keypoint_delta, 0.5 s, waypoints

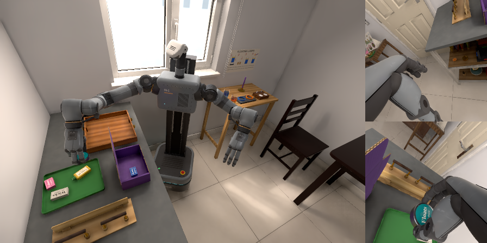R -402 624 487, -6 100 3, 23 5 -97, 47, tips 17 13 124, 26 76 125, 6 77 125, -13 42 57. L 311 659 579, 0 100 0, 47 0 88, 96, tips 17 13 122, 29 -106 123, 6 -107 125, -18 -107 121. Base. Camera 860, 5 62 78, 100 -9 0

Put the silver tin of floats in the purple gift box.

R582416526493498490481499518t500510499i500496499m500494499r500499501 L500500500t500500500i500500500m500500500r500500500 B500500500
